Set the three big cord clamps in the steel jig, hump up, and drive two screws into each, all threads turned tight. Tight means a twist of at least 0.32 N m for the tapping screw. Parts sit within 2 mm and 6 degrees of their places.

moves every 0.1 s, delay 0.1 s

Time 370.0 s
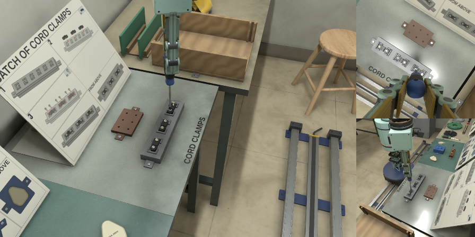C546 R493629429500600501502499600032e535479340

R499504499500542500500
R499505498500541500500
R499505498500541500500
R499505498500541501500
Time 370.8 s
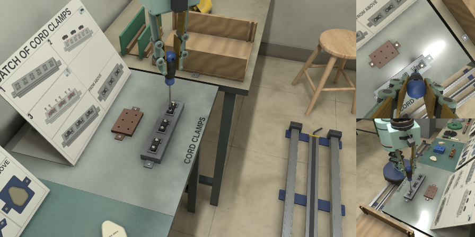C546 R492629428500600501595499532032e534479339

R498505500500541501500
R498505500500541501500
R498505500500541501500
R498505500500541500500
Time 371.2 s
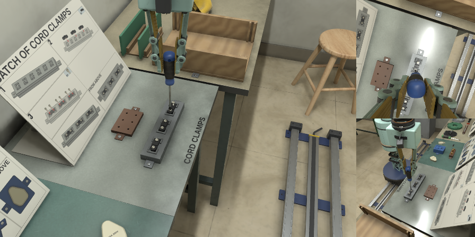C546 R492629428501600500598500479032e534479339

R498505500500542501500
R498505501500542501500
R499505501500541501500
R499505501500541501500
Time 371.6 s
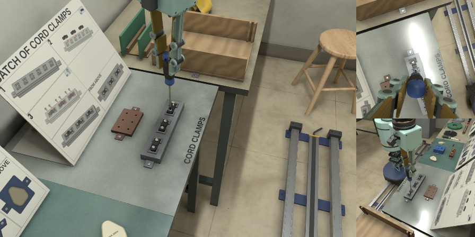C546 R491629429501600500562499422032e533480340

R499504501501541501500
R499505501501541501500
R499505502500542500500
R499504502500542501500
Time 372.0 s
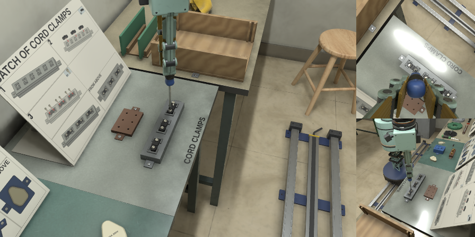C546 R491629429501600500506500400032e533480340

R499504502501541501500
R500504501501541501500
R500505502501541500500
R501505502501541500500
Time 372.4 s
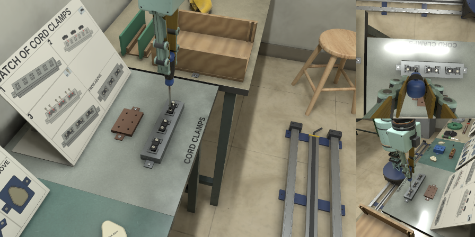C546 R491629430500600500455500411032e533481340

R501505501501531500500
R501505500501515500500
hold
hold
